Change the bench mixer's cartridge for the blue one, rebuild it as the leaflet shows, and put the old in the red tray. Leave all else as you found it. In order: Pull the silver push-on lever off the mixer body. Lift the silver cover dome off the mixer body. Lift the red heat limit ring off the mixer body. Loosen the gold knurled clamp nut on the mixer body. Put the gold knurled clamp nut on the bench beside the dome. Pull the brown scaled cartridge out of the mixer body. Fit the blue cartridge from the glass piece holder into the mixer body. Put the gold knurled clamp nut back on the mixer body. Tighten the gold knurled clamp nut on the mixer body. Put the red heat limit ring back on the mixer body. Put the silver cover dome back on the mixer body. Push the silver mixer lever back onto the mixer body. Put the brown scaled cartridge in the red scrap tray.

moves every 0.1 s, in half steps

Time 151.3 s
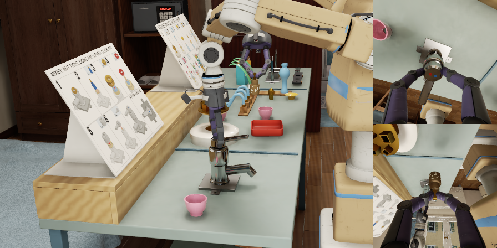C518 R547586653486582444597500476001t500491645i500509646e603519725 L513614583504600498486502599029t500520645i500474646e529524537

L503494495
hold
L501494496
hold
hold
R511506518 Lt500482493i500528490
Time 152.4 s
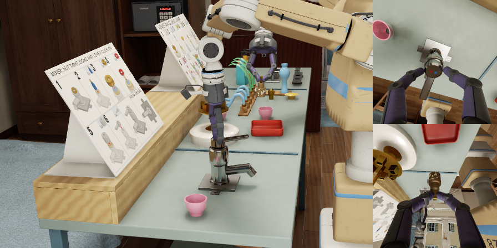C518 R555594673486582444597500476001t500491645i500509646e616527732 L513610583504600499486502599042t500527646i500469646e529522536

R537538581501500496500 L506426487i500496500e522442496
R534544577503500495500e529540513 L508414476t500503500i500500501e528434485
R528560562 L515426450i500502500e523448457
R520576543504500497500 L520444423i500502500e520460431
R510578521504500497500e488530502 L524460406e526462420
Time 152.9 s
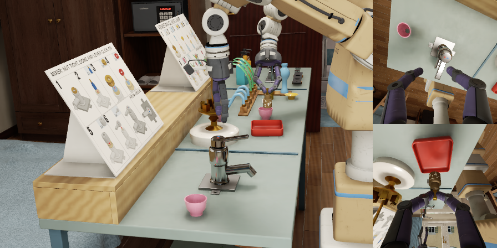C518 R562610689489582444597497476001t500491645i500509646e624536735 L516592571503600499486501599048t500532646i500468647e535508526

R505568505 L525472404e528468422
R502552500 L525476414
R502536500502502500500 L523478427
R502516500 L517484446
L512490463
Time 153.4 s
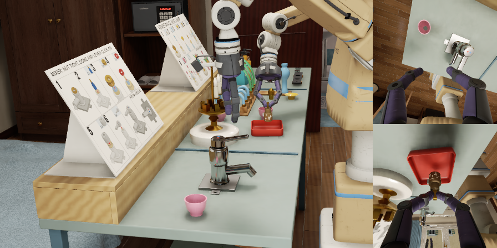C518 R562621690490583445597496476001t500491645i500509646e621541735 L521587553503600499486501599048t500532646i500468647e542503507

L506494479
hold
hold
hold
hold
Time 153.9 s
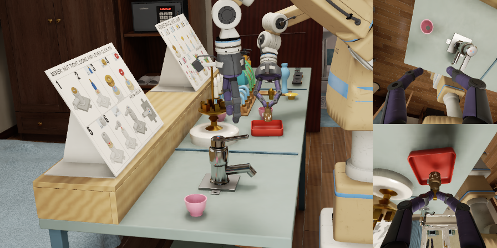C518 R562621690489583445597496475001t500491645i500509646e621541735 L521587552504600499486502599048t500532646i500468647e543503505

R499518496
R497536496
R497538496e481520495
R499528496e487518498
R502518498e491510498
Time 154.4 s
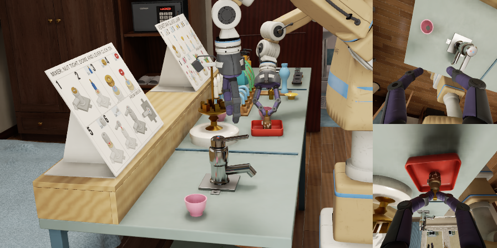C518 R561629689490583445597496475001t500491645i500509646e618544735 L521587552504600499486502599048t500532646i500468647e543503505

R502512498e492508499
R502506498
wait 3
Rt500523486i500463475
R502498498t500508496i500486494
R502496498t500499500i500501500
